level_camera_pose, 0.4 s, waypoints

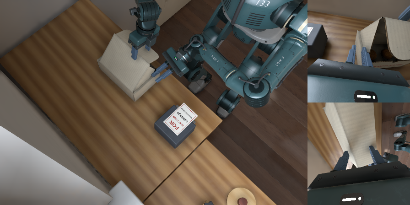R -45 1062 614, -15 98 -15, 70 21 68, 62. L 14 1145 547, -78 39 -49, -53 1 85, 18. Base. Camera 1239, 0 93 36, 100 0 0
R489766403485598485570521568062 L504786387422539451447501585018 B500500500

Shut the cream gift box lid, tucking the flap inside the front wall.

R485771402485597484569522569062 L504790387423540451447501585018
